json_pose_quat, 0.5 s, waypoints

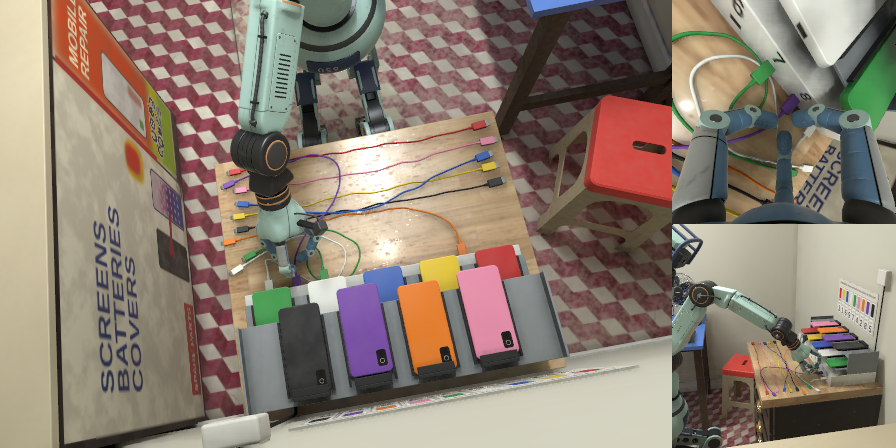R 630 -159 41, 60 1 -80, 30 -93 22, 17, tips 0 -16 132, 15 9 134, -14 8 132. Base. Camera 867 -41 1054, -28 -2 -96, 17 98 -7
{"arm": {"position": [0.630, -0.159, 0.041], "rotation": [0.056, 0.931, 0.181, 0.312], "gripper": 0.017, "thumb": [0.000, -0.016, 0.132], "index": [0.015, 0.009, 0.134], "middle": [-0.014, 0.008, 0.132]}, "base": [0.000, 0.000, 0.000]}

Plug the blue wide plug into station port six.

{"arm": {"position": [0.588, -0.114, 0.064], "rotation": [0.013, 0.886, 0.359, 0.292], "gripper": 0.016, "index": [0.014, 0.008, 0.132]}}
